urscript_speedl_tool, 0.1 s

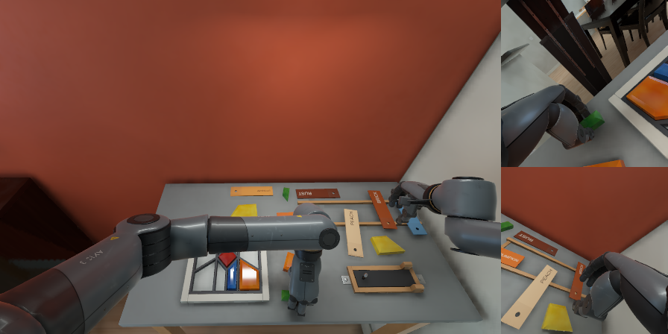R 405 529 367, 0 100 0, 23 0 97, 37, tips 17 20 123, 26 73 124, 6 73 124, -13 40 67. L 114 661 197, 0 100 1, 10 -1 99, 18, tips 17 -30 123, 25 -64 124, 6 -64 125, -13 -40 62. Base. Camera 683, 0 70 71, 100 0 0

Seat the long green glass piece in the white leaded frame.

speedl(in_tool([0.000, 0.000, 0.000, 0.00, 0.00, 0.00]), a=5) # right
rq_move(157) # right
set_thumb([0.000, 0.000, 0.000]) # right
set_index([0.000, 0.000, 0.000]) # right
set_middle([0.000, 0.000, 0.000]) # right
set_ring([0.000, 0.000, 0.000]) # right
speedl(in_tool([0.004, 0.002, -0.062, 0.00, 0.00, 0.00]), a=5) # left
rq_move(247) # left
set_thumb([0.000, 0.000, 0.000]) # left
set_index([0.000, 0.000, 0.000]) # left
set_middle([0.000, 0.000, 0.000]) # left
set_ring([0.000, 0.000, -0.013]) # left
set_base([0.000, 0.000, 0.00])
